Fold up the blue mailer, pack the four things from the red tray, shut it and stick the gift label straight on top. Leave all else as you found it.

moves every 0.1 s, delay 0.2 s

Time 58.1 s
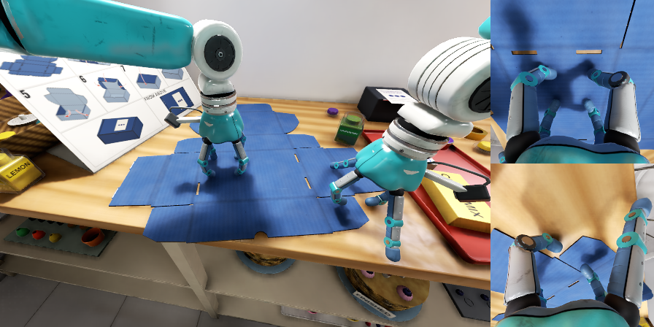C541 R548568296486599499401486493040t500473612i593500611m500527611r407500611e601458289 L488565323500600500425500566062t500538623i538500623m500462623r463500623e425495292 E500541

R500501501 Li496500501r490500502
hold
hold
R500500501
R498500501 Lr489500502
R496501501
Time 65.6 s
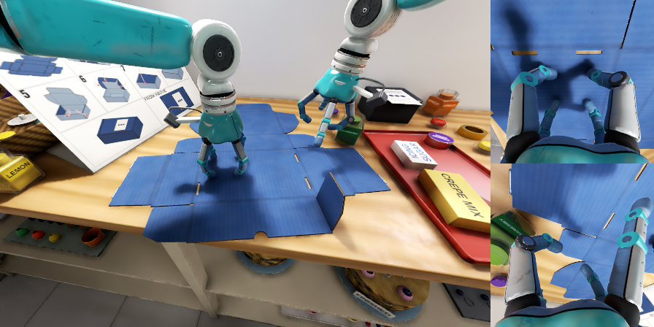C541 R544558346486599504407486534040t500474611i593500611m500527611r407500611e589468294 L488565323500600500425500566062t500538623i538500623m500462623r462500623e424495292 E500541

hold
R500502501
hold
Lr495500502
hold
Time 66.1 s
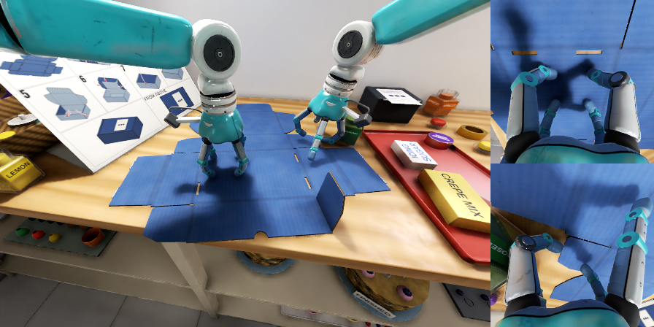C541 R544567347487599504407486534040t500474611i593500611m500527611r407500611e585475295 L488565323500600500425500566062t500538623i538500623m500462623r462500623e424495292 E500541

hold
R501502502
R502504503
R502505503
hold
R498501501
R496501500
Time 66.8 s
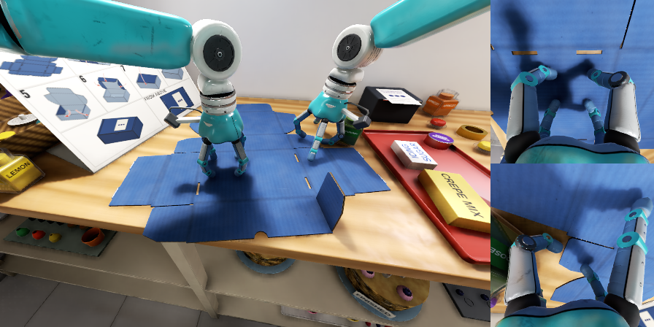C541 R544568348486599504407486534040t500474611i593500611m500527611r407500611e585476295 L488565323500600500425500566062t500538623i538500623m500462623r462500623e424495292 E500541

R495502501
R495502501 Lr496500502
R495502500 Li497500502
R494502500
R500500501
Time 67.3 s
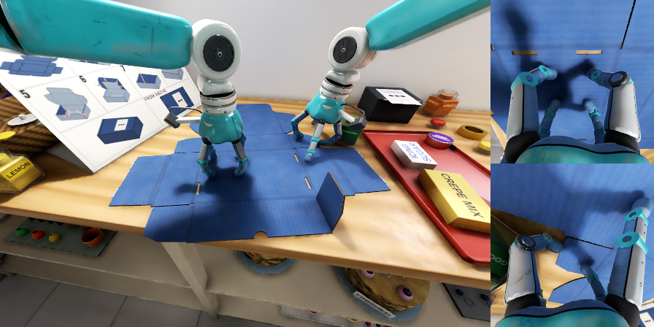C541 R543569348487599504407486534040t500473611i593500611m500527611r407500611e584477295 L488565323500600501425500566062t500538623i538500623m500462623r462500623e424495292 E500541

hold
hold
Rt500502500
Lt500500499
R499498501
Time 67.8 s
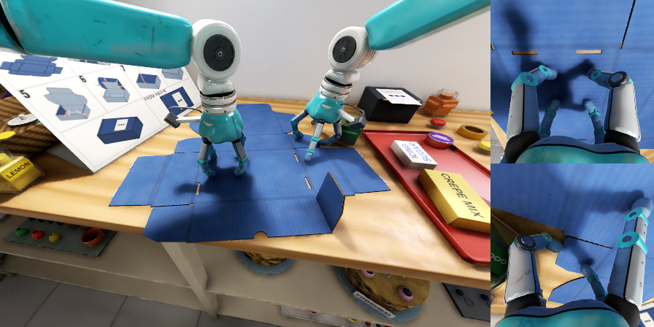C541 R543569348487599504407486533040t500473611i593500611m500527611r407500611e584477295 L488565323500600500425500566062t500538623i538500623m500463623r462500623e424495292 E500541

R496491501 Li497500501
R493484500t500502499 Lt500500501r496500501
R491481500501501500500 Lt500500501i496500501
R488481499t500504498
R486482499t500505497 Lm500499500
R484484499t500506497
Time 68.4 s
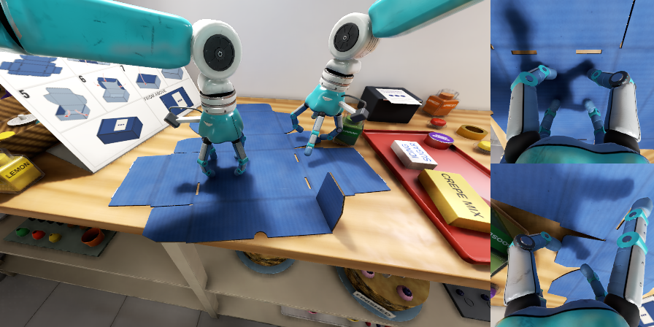C541 R541563348487599505407486534043t500471613i593500611m500527611r407500611e584473295 L488565323500600500425500566062t500538623i539500623m500463623r462500623e424495292 E500541

R482486498499500500500t500507497
R480489498e487492503
R478492499499500500500t500506499
R478496499499500499500t500504501 Li495500501
R479502500499500499500
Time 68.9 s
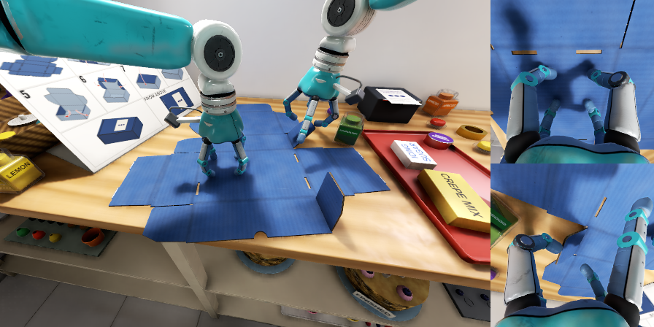C541 R535555348488599505407487534039t500474609i593500611m500527611r406500611e581467296 L488565323500600500425500566062t500538623i538500623m500463623r462500623e425495292 E500541

R479506500t500499504 L499514499r496500502
R480511499500498501500t500496505
R482513499501495503500t500493507r497500497
R482510499502490506500t500493506
R482504498502487508500t500495503i503500497
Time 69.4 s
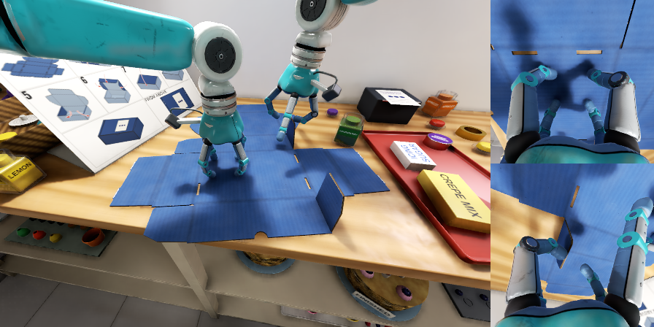C541 R524554347489599504406488533033t500480608i594500611m500527611r406500611e573468297 L488565324500600500425500566062t500538623i538500623m500462623r462500623e425495292 E500541

R483505496502486509500 L498513498
R484508497501486509500e500512499
R485511497501485508500 Lt500501500
R486513497501485506500t500500499
R488516497500489503500t500501499 L499513499
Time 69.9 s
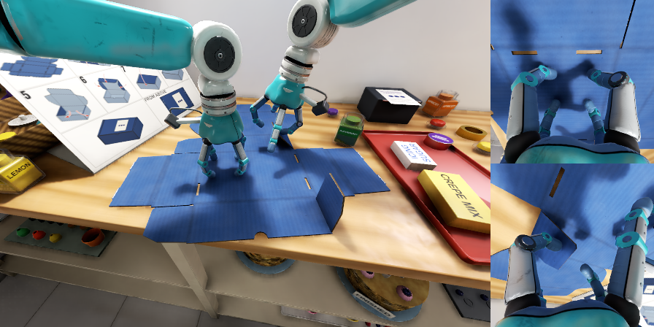C541 R514559344475597503404475510042t500471613i593500611m500527611r406500611e573475296 L488565323500600500425500566062t500538623i538500623m500462623r462500623e424495292 E500541

R491515498499493501500t500501499
Rt500501499 Li495500500
R499502501t500501499
Rt500501499
Lr496500502
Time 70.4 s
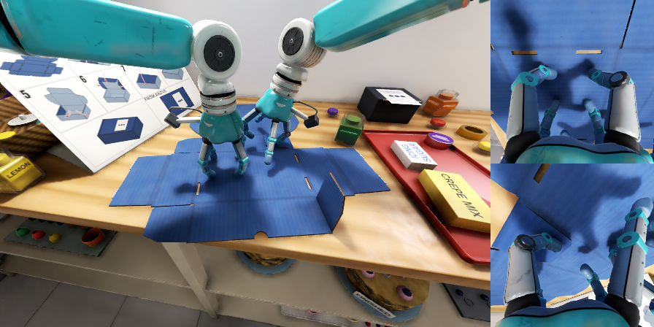C541 R509565343469595497405469493041t500472612i593500611m500527611r406500611e569483296 L488565323500600500425500566062t500538623i538500623m500462623r462500623e425495292 E500541

R500496502
R500484504
R500471505 Li494500501
R500462506
R505460503500499499500e511470502
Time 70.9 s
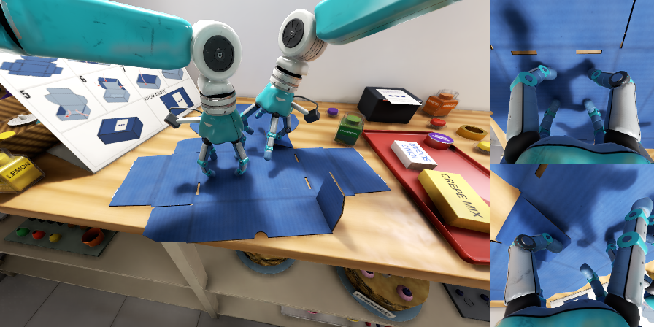C541 R508560344469595498405469493040t500473611i593500611m500527611r406500611e569481296 L488565323501600501425500566063t500538623i538500623m500462623r462500623e424495292 E500541

R516464494500497498500 Lt500500499
R528473484501495497500
R538486476501494495500
R543496470500493494500e540477490 Lt500500501
R544499468500493494500e538479488 Lr496500501
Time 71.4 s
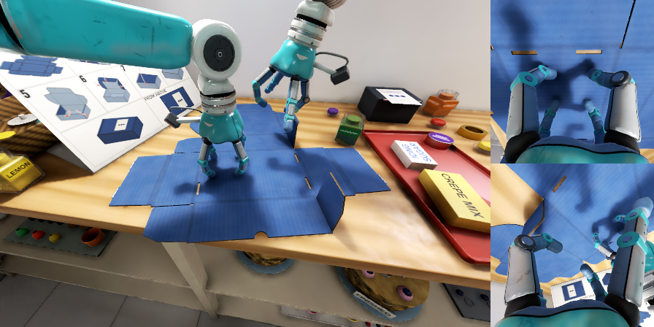C541 R517543339473596498405473488040t500473611i593500611m500527611r406500611e580466296 L488565323500600500425500566063t500538622i538500623m500462623r462500623e424495292 E500541

R545500469500493495500e539484485 Li493500501
R546502470500493495500e537486483
R547506473500493495500e533490483
R547512481500495496500e531497483
R547520490500497497500e528505484
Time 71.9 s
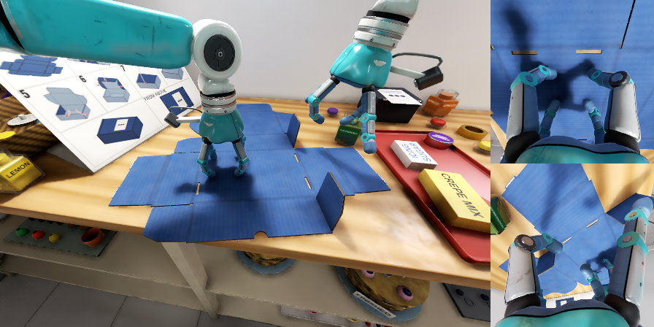C541 R542543322483599496405483475040t500473611i593500611m500527611r406500611e601455289 L488565323500600500425500566063t500538623i538500623m500462623r462500623e424495292 E500541

R544527497e523513487
R536531502e515517492 Lt500499500
R524533503 Lm500501500
R513533503 Lr497500502
R505528502
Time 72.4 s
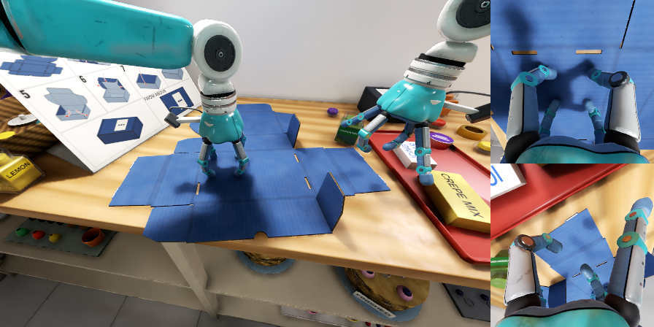C541 R565556318487599496405486472040t500473611i593500611m500527611r406500611e614458281 L488565323500600500425500566063t500538623i538500623m500462623r462500623e425495292 E500541

R500520501
R499510501 Li493500501
hold
hold
Rt500499501
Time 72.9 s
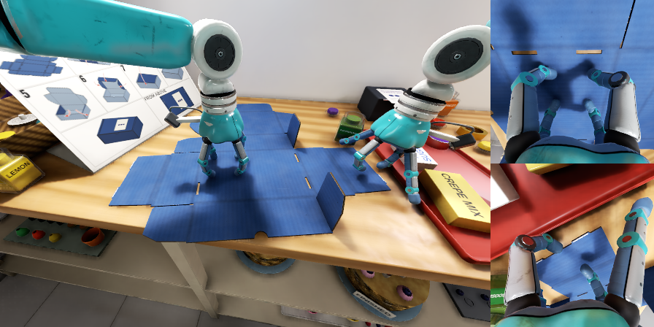C541 R567567318487599496405486472039t500474610i593500611m500527611r406500611e614467283 L488565323500600500425500566062t500538623i538500623m500463623r462500623e425495292 E500541

R500502500 Li493500500
R499504499
hold
R500501500 Li492500500
R499500500t500498501
R497500500
R496500501 Lm500499500
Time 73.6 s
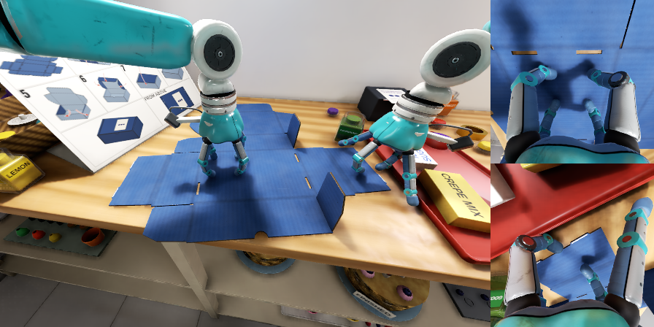C541 R566568318487599496405486471039t500474611i593500611m500527611r406500611e614467283 L488565323500600500425500566062t500538623i538500623m500463623r462500623e425495292 E500541

R495500501
R494501501t500501500
R494501501
R494501501t500502499
R500500501t500504499
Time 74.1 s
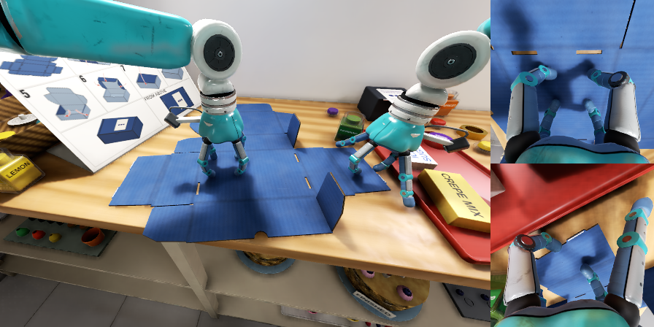C541 R564568318487599496405486472042t500471612i593500611m500527611r406500611e612468283 L488565323500600500425500566062t500538623i538500623m500462623r462500623e424495292 E500541

Rt500505498
Rt500505498
Rt500504498
R499499501t500504498
R498496501t500505498
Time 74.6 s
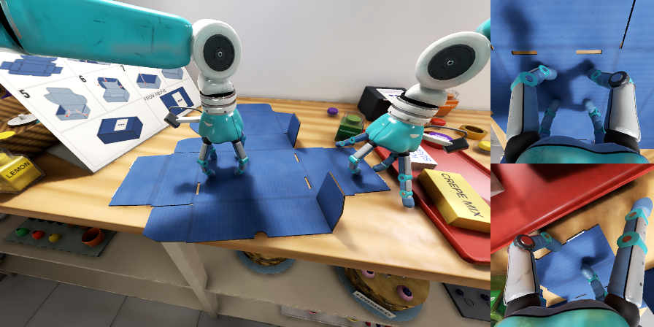C541 R564568318487599496405486472041t500472612i593500611m500527611r406500611e612468283 L488565323500600500425500566062t500538623i538500623m500462623r462500623e424495292 E500541

R495489500
R492484500500499500500
R490482500
R488482500t500507497
R486482500t500509496 Lt500500499
R484484500
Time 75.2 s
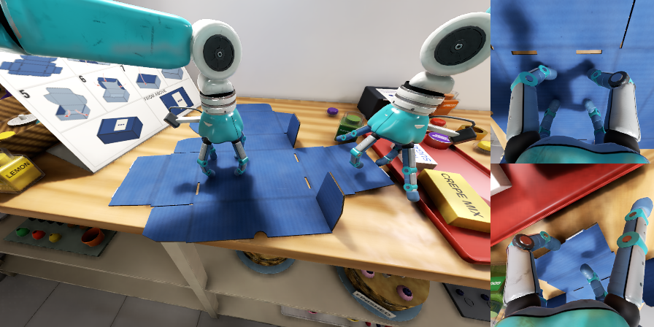C541 R563563317488599496405487471044t500470613i593500611m500527611r406500611e613465283 L488565323500600500425500566062t500538623i538500623m500462623r462500623e424495292 E500541

R481486500t500510496 Li491500500
R479488499t500510496e490494506 Lt500500501r498500501
R478491499t500509498e490495506 Lt500500501
R479494498t500506500e488496507
R482496498 Lr498500502
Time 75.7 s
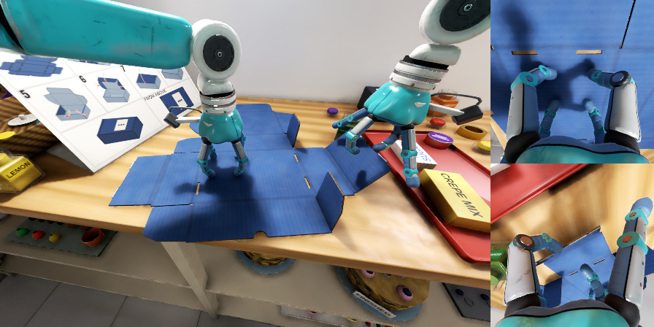C541 R557554317488599497405487471038t500475608i593500611m500527611r406500611e611459284 L488565323500600500425500566062t500538622i538500623m500462623r462500623e424495292 E500541

R486498499t500500503
R492500500t500498503
Rt500496504
Rt500495504 Li491500501r499500502
Rt500494504
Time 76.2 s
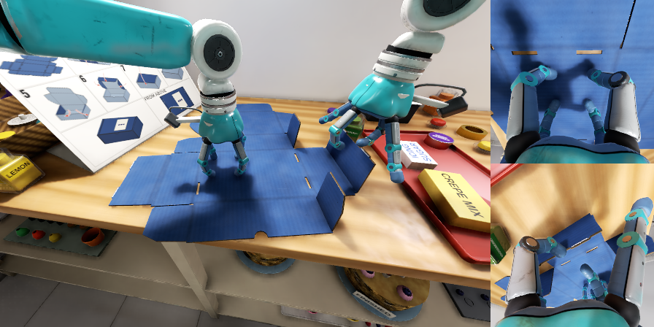C541 R549551317487599496405487471033t500480608i594500611m500527611r406500611e607458287 L488565323500600500425500566062t500538623i538500623m500462623r462500623e425495292 E500541

Rt500494504
Rt500494504
Rt500494504 Lr499500501
Li492500500
Rt500495504
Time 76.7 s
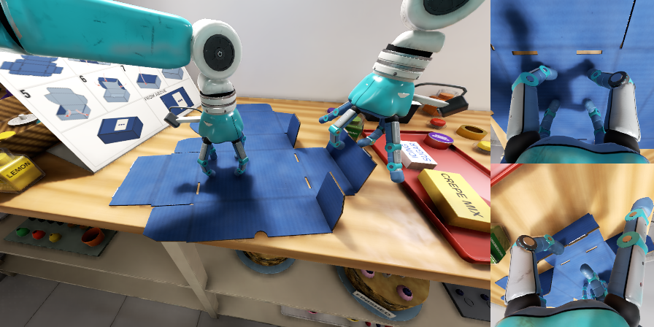C541 R549551317487599496405487471038t500476610i594500611m500527611r406500611e607457287 L488565323500600500425500566062t500538623i538500623m500462623r462500623e424495292 E500541

Rr497500497
Lr500500501
R502499502499500501500 L499508499
R507490502t500496503 L497497499
R507482503499503500500 L495482499500499500500
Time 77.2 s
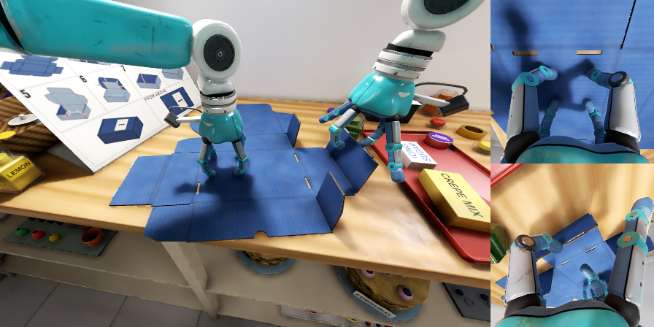C541 R549551317488599496405487471040t500473611i594500611m500527611r406500611e607457287 L488565323500600500425500566062t500538623i537500623m500462623r461500623e425495292 E500541

R500478503500509499500t500502498 L493463497500497499500i501500500r501500500
R491481504500514498500t500503498i503500497 L490455492500494499500i506500500r501500499
R485487505499516498500t500503498 L485462487499489498500i507500500
R482492506499517498500 L482474483499486497500
R481494506500517498500e480494509 L482484481499484497500
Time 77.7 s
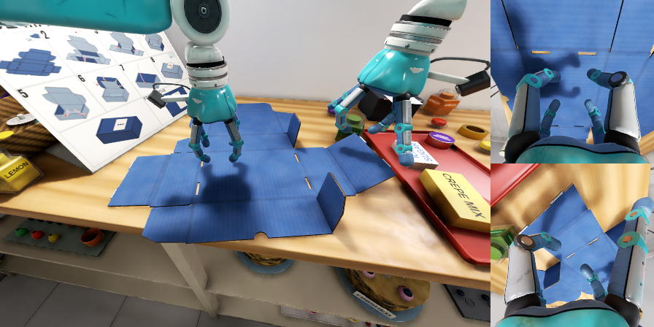C541 R549543318488599497402488483042t500471612i594500611m500527611r406500611e607453285 L485552321501600500422501562062t500538623i533500623m500462623r462500624e418489293 E500541

R481494505500517497500e478493509 L482490480498483498500
R481494505500517498500 L483493480498483498500
R481495506500516498500 L483494480499484497500
R481495506499516498500 L483495480499484497500
R480494505499517498500 L483496480499483498500
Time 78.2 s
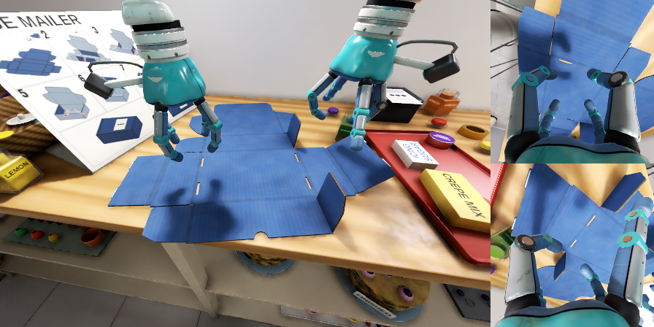C541 R539540322492600499401492515040t500473612i594500611m500527611r406500611e597450289 L475543311506600499407506536062t500538623i538500623m500462623r462500623e403487289 E500541

R480494505500517498500 L484496481498483498500
R481495505500516497500 L484496482498484497500
R481495505499516497500 L485496483499486497500e478498487
R481494505500516498500 L488497486499489498500
R484495505500514499500e480497503 L492498490499492499500
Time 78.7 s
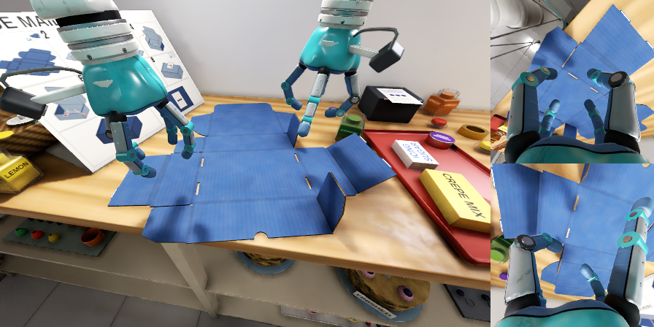C541 R529538325497600500411497545040t500473612i594500611m500527611r406500611e586449293 L466542301512599499401512506062t500538623i538500623m500462623r462500623e390489282 E500541

R488497504500511499500 L496498493500495499500
R492497502500507499500
R495497500500504499500
R498498500
hold
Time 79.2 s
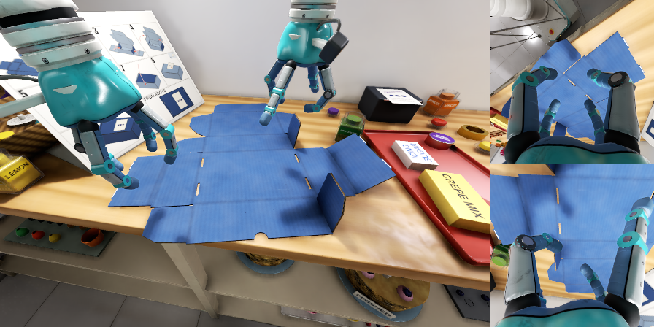C541 R521536328500600500423500564040t500473612i594500611m500527611r406500611e576448294 L462541297515599501401515492062t500538623i538500623m500462623r462500623e384488279 E500541

hold
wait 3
R500498497
hold
hold
R501499499
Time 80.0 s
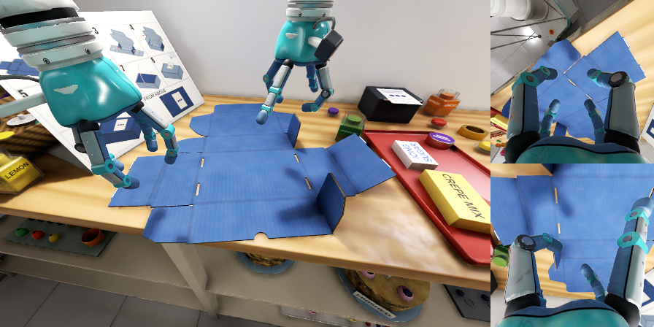C541 R521536328500600500424500565040t500473612i594500611m500527611r406500611e576448294 L462541297515599501401515493062t500538623i538500623m500462623r462500623e384488279 E500541

hold
hold
Rt500498503i501500499m500503503r499500499
Rt500487509i495500504m500514510r505500504
Rt500472513i486500509m500531513r514500509
Rt500462510i482500511m500537510r518500511
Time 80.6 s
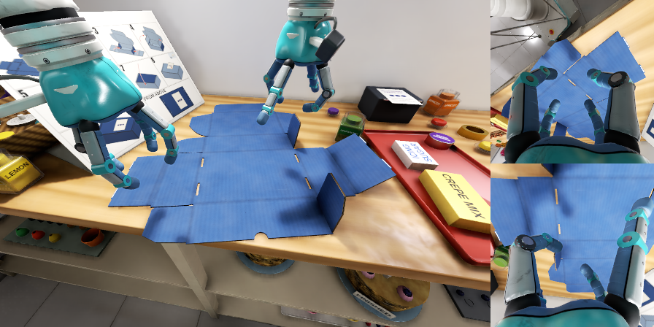C541 R521536327500600500424500565041t500473612i594500611m500527612r406500611e576448294 L462541297515599501401515493062t500538623i538500623m500462623r462500623e384488279 E500541

Rt500470504i485500508m500533503r515500508
Rt500480498i492500503m500520498r508500503
Rt500491498i498500500m500510498r502500500
Ri502500498m500504499r498500498
Ri503500497r497500497
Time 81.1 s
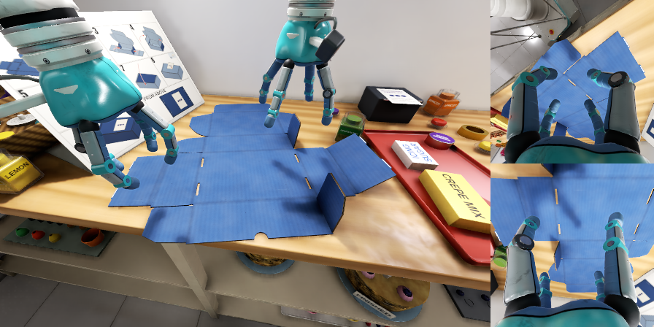C541 R521536327500600500424500565123t500432625i571500625m500569624r429500625e576448294 L462541297515599501401515493062t500538623i538500623m500462623r462500623e384488279 E500541

Ri504500497r496500497 Lt500503501i505500501m500497501r495500501
Lt500513503i518500502m500488503r480500502
Lt500522502i541500496m500476502r461500497
Lt500531499i550500487m500470499r452500488
Lt500523498i536500488m500476498r465500488
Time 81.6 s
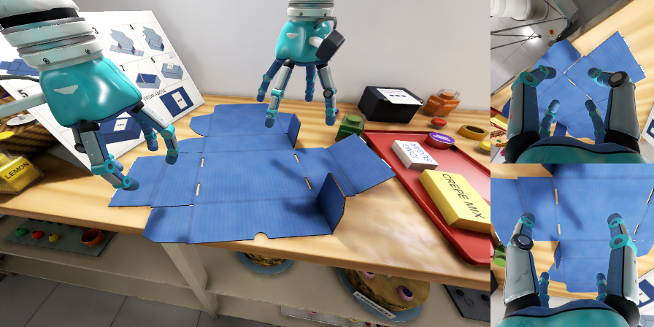C541 R521536327500600500424500565126t500428624i571500624m500573623r429500624e576448294 L462541297515599501401515493069t500541625i542500625m500459624r457500624e384488279 E500541

Li520500489m500485497r476500487
Lt500506498i512500491r488500491
Li508500494m500498499r492500494
Rt500501500i498500500m500498500r502500500 Lt500499499m500501500
R497505497t500510500i490500500m500490500r510500500 L499505497t500490500m500510500
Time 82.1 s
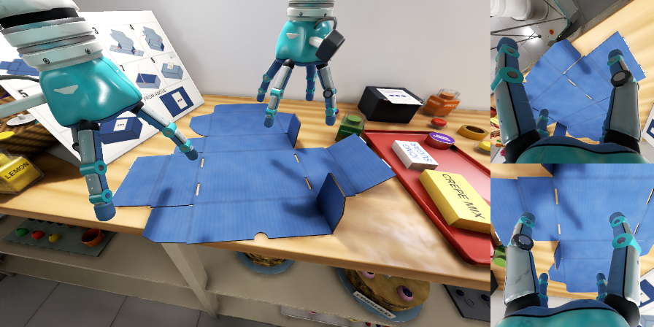C541 R521536327500600500424500565126t500428624i573500623m500573623r427500623e576448294 L462541297515599501401515493126t500572624i591500613m500428623r407500612e384488279 E500541

R493513495t500511500i488500500m500488500r512500500 L499513494t500487500m500512500
R493515496t500510500i489500500m500489500r511500500 L499514494500500501500t500488500m500511500
R495512497t500508499i490500499m500489499r511500499 L499510496t500492499m500510499
R498509498t500506500i489500500m500489500r511500500 L499508496t500494500m500511500
R499508498t500505500i489500500m500489500r511500500 L499508496t500495500m500511500
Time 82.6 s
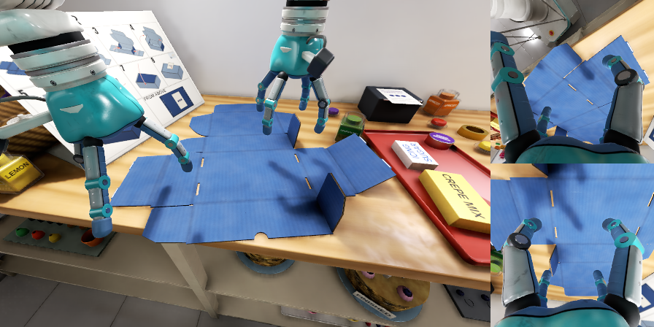C541 R519540326500600500424500565110t500438624i561500624m500561624r439500623e574451295 L462546295514599501401514493109t500561623i596500609m500439624r403500608e384491278 E500541

R498508498t500505500i488500500m500488500r512500500 L499507496t500495500m500512500
R498509498t500507500i488500500m500488500r512500500 L499507497t500494500m500512498
R498509498t500508500i489500500m500489500r511500500 L499508496t500493500m500512495
R498508498t500509500i495500500m500495500r505500500 L499508496t500492500m500512491
R498508498t500509500i495500500m500495500r504500500 L499507497t500492499m500512489
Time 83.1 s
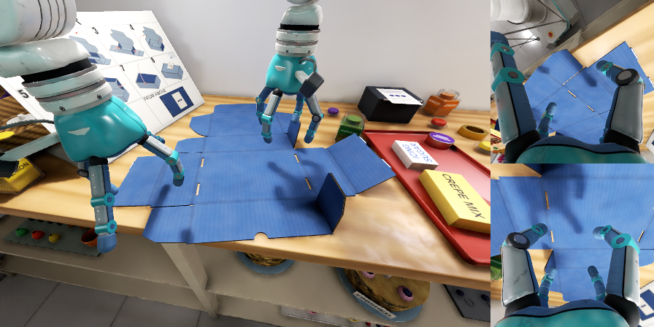C541 R518546326500600500424500565085t500447624i546500623m500545623r455500623e572455296 L461551294514599501401514493084t500552623i596500609m500454623r403500608e384494276 E500541

R499508498t500508500 L500507498t500492497m500511492
R500508499t500500499i495500499m500495499r505500499 L500507498t500491494m500504496
R500508500t500507498i485500497m500485497r515500497e496503500 L500507498t500489491m500504499
R500508499t500501500i499500500m500499500r501500500 L500507498t500488491
R499507499t500509499i492500499m500492499r508500499 L499507498t500490495m500504498
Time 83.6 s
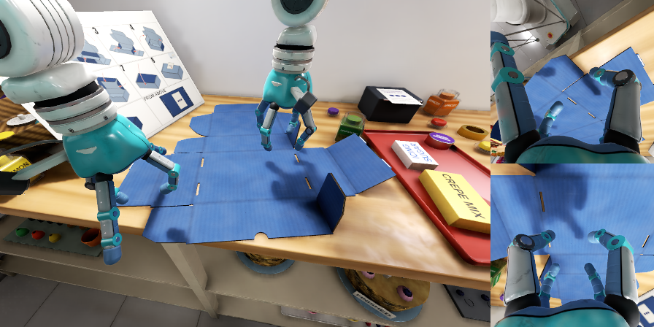C541 R517551325500600500424500565066t500459624i538500623m500538623r462500623e571458296 L461555293514599501401514493055t500540620i596500609m500471611r403500608e383496275 E500541

R500508499t500501500i507500501m500507501r493500501 L500507498t500504503m500501500
R500508499t500501500 L500507498t500503501
R500507499 L500506498t500500498
R500506499 L500506498t500495495
R500505499 L500505498t500495497
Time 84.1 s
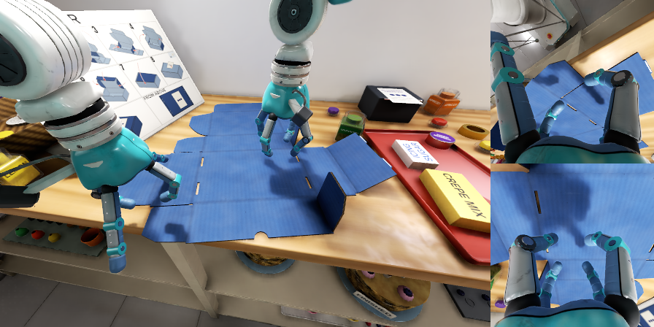C541 R517556325500600500424500565057t500463623i534500623m500534623r466500623e569461296 L461560292514599501401514493046t500533616i596500609m500474611r403500608e384498274 E500541

R500504500 L500503499t500498499m500505498r501500501
R500503500 L500502500m500500499r501500500
R500503499 L500503499t500499500m500499500
R500503499 L500503499m500498501
R500503499 L500502499r498500498
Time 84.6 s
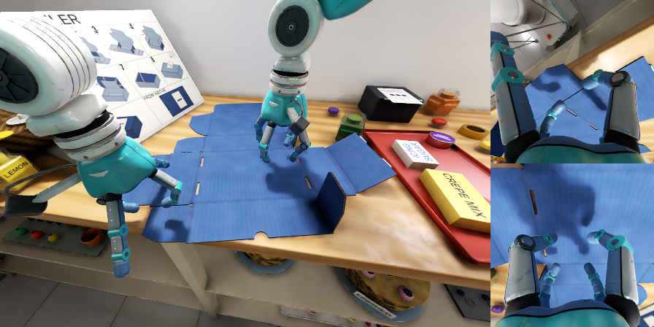C541 R517559325500600500424500565061t500463623i537500623m500537623r462500623e569463296 L461563292514599501401514493039t500528611i596500609m500476610r404500609e384500273 E500541

R500503499 L500502499r498500498
R501503499 L500503499r498500498
hold
Lr498500498
Lr496500496
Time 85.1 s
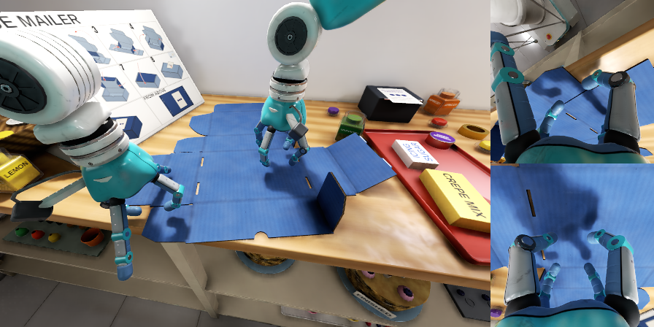C541 R517562325500600500424500565061t500463623i537500623m500537623r462500623e568465296 L461565292514599501401514493040t500527611i596500609m500473611r408500612e384501273 E500541

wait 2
R500504499
R500512499
R500513499
R500509500
R500507500r500500501
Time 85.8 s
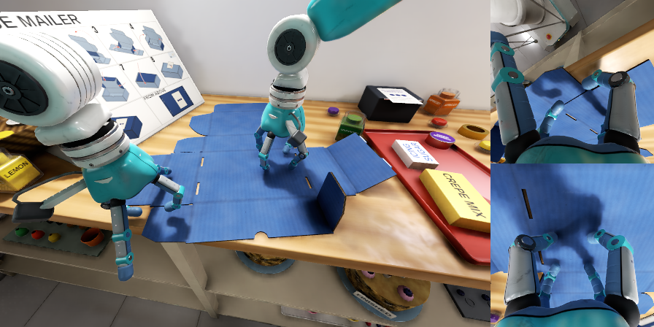C541 R517565325500600500424500565061t500463623i537500623m500537623r462500622e568467297 L461565292514599501401514493040t500527611i596500609m500473611r408500612e384501273 E500541

Rm500501501
Ri501500501
R500507499m500502501
hold
R500509499t500500501r499500501
R500510499i501500502m500503501r499500502
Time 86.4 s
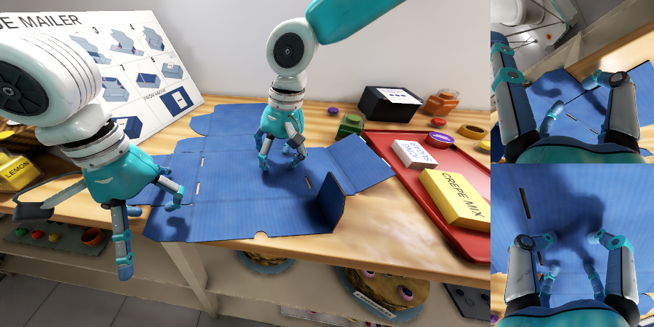C541 R517565326500600500424500565061t500462623i537500622m500536623r463500622e567469297 L461565292514599501401514493040t500527611i596500609m500473611r408500612e384501273 E500541

R500511499
R500512499
Rm500504501
hold
Ri502500501
Rm500504501r498500501
hold
R500513499m500505501 L500501501
Ri502500502 L500502500
L500503500
Ri503500502
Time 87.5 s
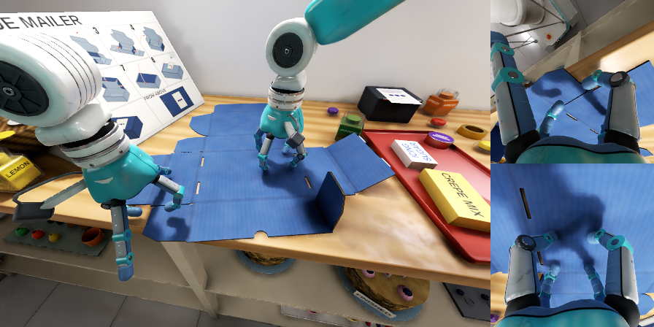C541 R517565326500600500424500565061t500462623i537500623m500537623r463500623e567469297 L461565292514599501401514493040t500527611i596500609m500473611r408500612e384501274 E500541

Rm500506502 L500501502
L500501502
Rr497500502
hold
hold
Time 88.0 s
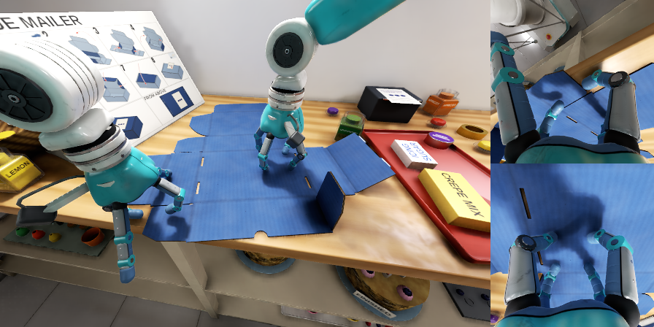C541 R517565326500600500424500565061t500462623i537500623m500537623r463500623e567469297 L461566292514599501401514493040t500527611i596500609m500473611r408500612e384502273 E500541

Ri504500502m500507501
L500500501
L500501501
Rm500507501
Rt500500499r496500501 L500501502
L500501502
hold
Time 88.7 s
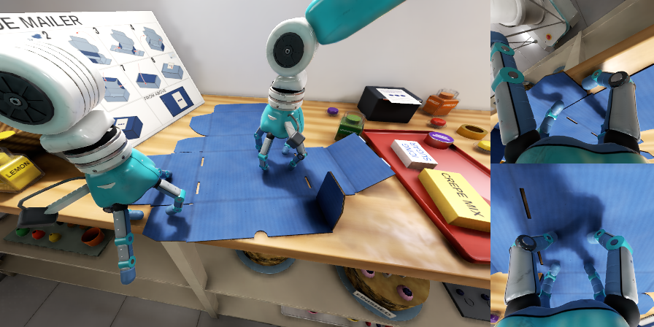C541 R517565326500600500424500565062t500462623i537500623m500538623r463500623e567469297 L461567292514599501401514493040t500527611i596500609m500473611r408500612e384502273 E500541

Ri505500501 L499501501
hold
Rt500500501
Rm500506501 L500499502
Ri505500502 L501499502
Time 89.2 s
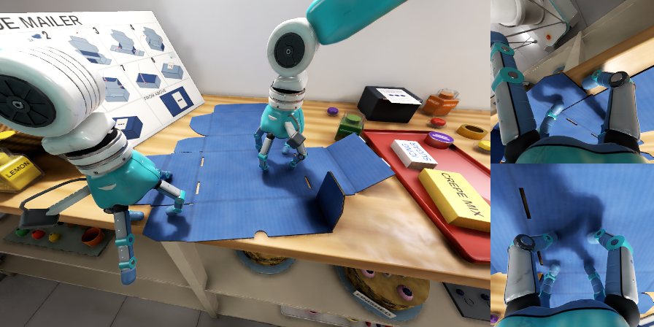C541 R517565326499600500424499565062t500462623i537500623m500538623r463500623e568469297 L461567292514599501401514493040t500527611i596500609m500473611r408500612e384503273 E500541

Rr495500502 L503500502
L504501502
L505501502
Ri506500502 L505501502
L505501501r495500496
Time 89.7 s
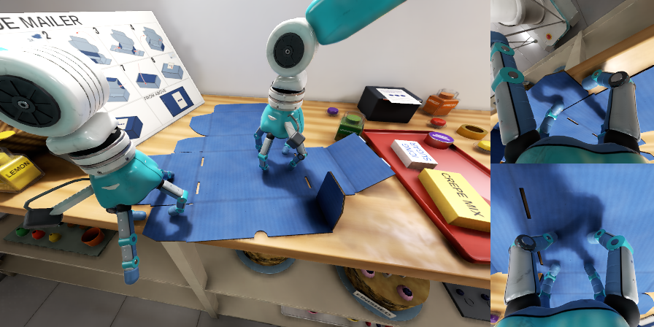C541 R517565326500600500424500565062t500462623i537500623m500538623r463500623e567469297 L462568292514599501401514493040t500527611i596500609m500473611r408500612e385503274 E500541

L505501501
L500500501500500500500r497500497
Lr497500497
Lt500498500r498500498
Rr494500502 Lr497500497
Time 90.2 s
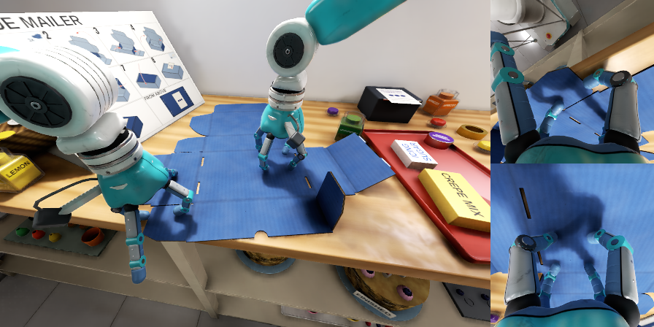C541 R517565326500600500424500565062t500462623i537500623m500538623r463500623e567469297 L463568292513599501401513493041t500528611i596500609m500473611r405500610e387504275 E500541

hold
Ri507500502 Lt500498500
L502495502r497500497
L505488502499500499500
L508483502
L509481502
Rr493500502 L511481503t500495498
